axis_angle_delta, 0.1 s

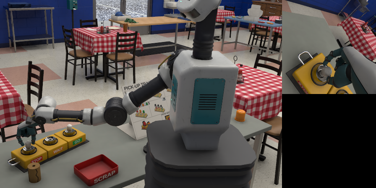R 667 -322 97, 0 0 -100, 93 -37 0, 10, tips 1 30 124, 29 64 125, 6 45 69, -10 41 62, -21 41 56. Base. Camera 265 963 854, -8 -93 -37, -100 7 4

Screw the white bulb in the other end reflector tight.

position: 0.0 0.0 0.0; rotation: -0.99 0.08 -0.15 0.1; gripper: 0.0; thumb: 0.4 1.1 -0.1; index: -0.3 -1.1 -0.2; middle: 0.0 0.0 0.0; ring: 0.0 0.0 0.0; little: 0.0 0.0 0.0
base: 0.0 0.0 0.0
